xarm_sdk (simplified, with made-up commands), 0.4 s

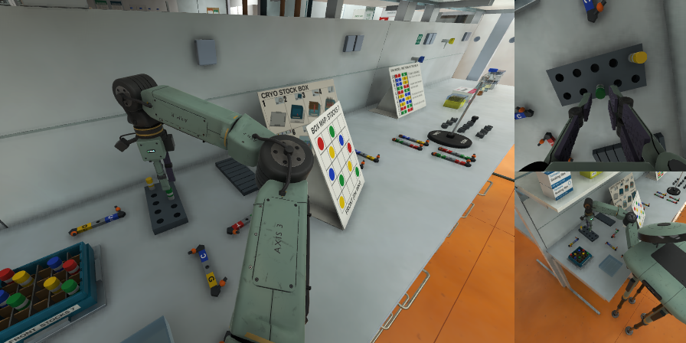R 772 47 91, 0 0 -100, 99 -11 0, 28. Base. Camera 238 -32 453, 76 -30 -57, -36 -93 0
arm.set_servo_cartesian([772.0, 46.7, 91.4, 179.9, -0.1, 83.6])
arm.set_gripper_position(195)
base.move(0.0, 0.0, 0.0)

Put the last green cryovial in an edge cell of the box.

arm.set_servo_cartesian([772.3, 47.5, 68.6, 179.9, -0.1, 83.6])
base.move(-0.1, 0.1, 0.0)
